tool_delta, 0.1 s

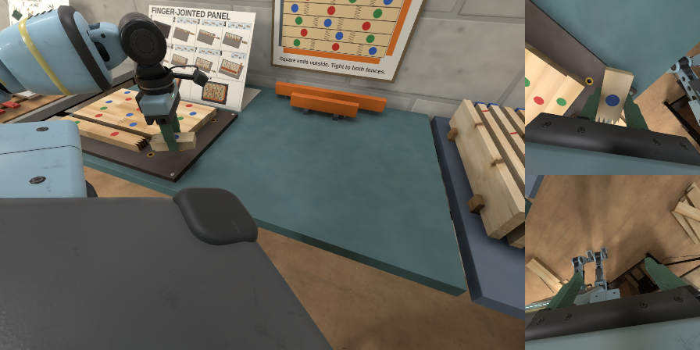R 308 85 -247, 0 100 0, 54 0 -84, 110. L -206 311 445, 0 100 0, 9 0 -100, 39. Base. Head 57 44. Camera 1243, 0 69 72, 100 0 0

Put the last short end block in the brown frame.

R500500500 L475483503501499524493
